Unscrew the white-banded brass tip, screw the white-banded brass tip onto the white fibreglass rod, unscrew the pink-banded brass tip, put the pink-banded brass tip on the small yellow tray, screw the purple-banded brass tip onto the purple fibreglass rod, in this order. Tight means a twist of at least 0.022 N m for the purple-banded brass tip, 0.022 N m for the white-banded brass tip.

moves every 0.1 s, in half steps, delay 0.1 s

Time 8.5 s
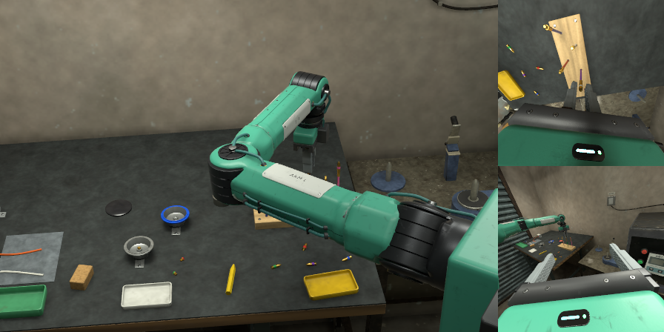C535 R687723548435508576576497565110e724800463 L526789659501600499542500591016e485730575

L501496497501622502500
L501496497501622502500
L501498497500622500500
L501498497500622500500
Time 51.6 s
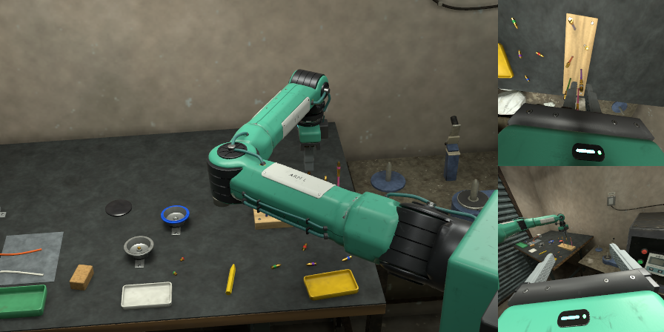C535 R687723548435508576576497565110e724801464 L526787659500600500510500599016e484729574

L501496497500622500500
L501496497502622499500
L501496497502622499500
L501496497500622500500
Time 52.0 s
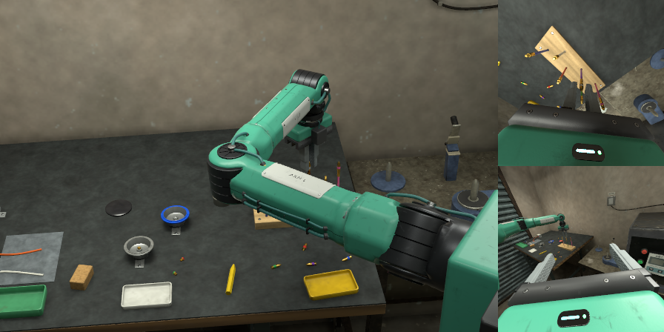C535 R687723548435508576576497565110e724801464 L526787659501600500583500555016e485729574

L501498497501622502500
L501498497502620499500
L500498496500620500500
L500498496500622500500
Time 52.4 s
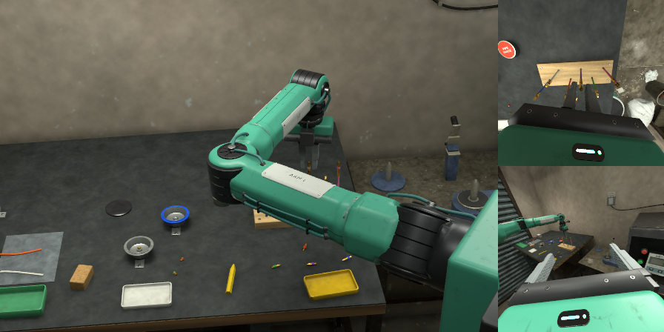C535 R687723548435508576576497565110e724801464 L526787659501600500596499472016e485729574

L502498496500624500500
L501496497502622499500
L501496497502622499500
L501496497500622500500
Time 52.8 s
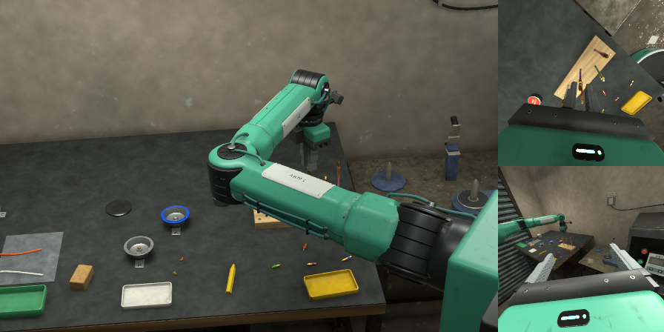C535 R687723548435508576576497565110e724801464 L526787659501600500539499408016e485729574

L502498496501622502500
L501498497502620499500e501498502
L501496497500622500500
L501496497500622500500
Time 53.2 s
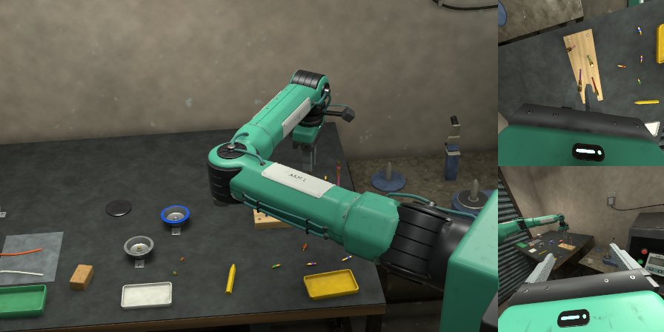C535 R687723548435508576576497565110e724800464 L526787659501600500444500417016e484729574

L502498496500622500500
L501498497500622500500
L501496497500622500500
L501498497500614500483
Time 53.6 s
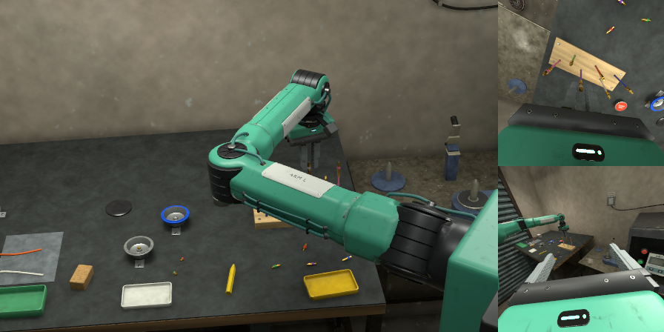C535 R687723548435508576576497565110e724801464 L526787659501600499402501479016e485729574

L501498497503572501500
L501498497503528501500
L502498496500504500500
L502498496499492498500
